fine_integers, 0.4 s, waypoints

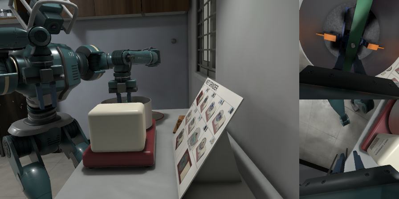R 325 -179 229, -1 1 -100, 26 97 1, 26. L 374 116 151, 1 0 -100, 82 57 1, 26. Base. Camera 1026 -546 379, -61 77 -20, 79 61 -5
32479,-17949,22936,-4135,-31067,-118,2616,37389,11580,15063,14570,27725,77,2563,0,0,0

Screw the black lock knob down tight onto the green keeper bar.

32515,-17936,22988,-4132,-31062,-115,2616,37397,11574,14899,14590,27701,54,4191,9,-16,-1
